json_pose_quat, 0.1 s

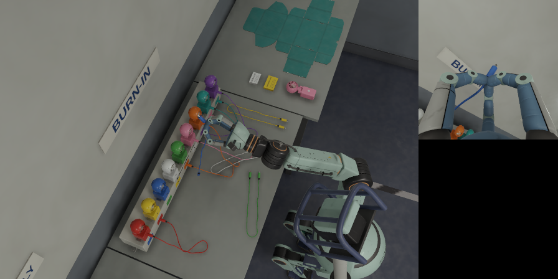R 548 87 683, 98 -2 18, -8 -95 32, 1, tips 0 -10 132, 5 2 130, -8 6 132. Base. Camera 211 709 1868, 22 -42 -88, -92 -40 -4
{"arm": {"position": [0.548, 0.087, 0.683], "rotation": [0.133, 0.633, 0.098, 0.757], "gripper": 0.001, "thumb": [0.000, -0.010, 0.132], "index": [0.005, 0.002, 0.130], "middle": [-0.008, 0.006, 0.132]}, "base": [0.000, 0.000, 0.000]}

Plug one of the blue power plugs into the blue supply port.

{"arm": {"position": [0.548, 0.088, 0.735], "rotation": [0.116, 0.595, 0.071, 0.793], "gripper": 0.000, "thumb": [0.000, -0.001, 0.126], "index": [-0.004, -0.002, 0.123], "middle": [0.004, -0.002, 0.122]}}
